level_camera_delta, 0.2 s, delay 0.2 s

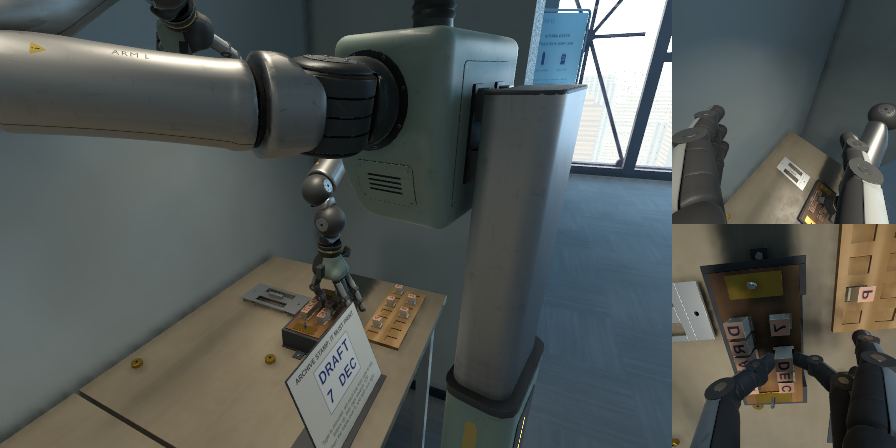R -30 556 832, -3 100 -1, 88 2 -47, 15, tips 0 -17 145, 23 82 144, 0 15 146, -23 85 143. L -273 -35 817, -14 43 89, 99 1 15, 126, tips 0 76 145, 23 -74 147, 0 -74 147, -23 -74 147. Base. Camera 1423, -1 37 93, 100 3 0

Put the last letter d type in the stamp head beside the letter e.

R500506499500500500486t500510496i500500500m500485494r500505497 L500500500500500500500
